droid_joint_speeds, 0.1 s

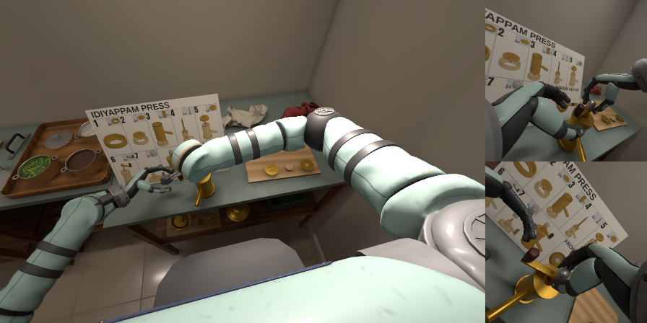R joints 69 20 -79 103 67 -111 132, 413 48 159, 0 -1 -100, 100 2 0, 20, tips 14 22 104, 21 53 105, 5 55 105. L joints 2 43 -21 109 109 -39 24, 387 142 165, -11 -93 -34, -99 11 0, 45, tips 13 -10 104, 20 -69 105, 5 -67 105. Torso joints 362. Base. Head -13 54. Camera 77 -14 662, 55 -13 -83, -22 -98 1

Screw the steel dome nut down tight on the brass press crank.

[0.00, -0.01, 0.00, -0.01, 0.00, 0.00, 0.00, 0.61, -0.001, -0.036, 0.000, 0.000, 0.056, 0.000, 0.000, 0.018, 0.000, 0.00, 0.00, 0.01, 0.00, 0.01, -0.01, -0.01, 0.56, 0.000, 0.030, -0.002, 0.000, -0.027, -0.002, 0.000, 0.036, -0.002, 0.000, 0.000, 0.000, 0.00, 0.00, 0.00]
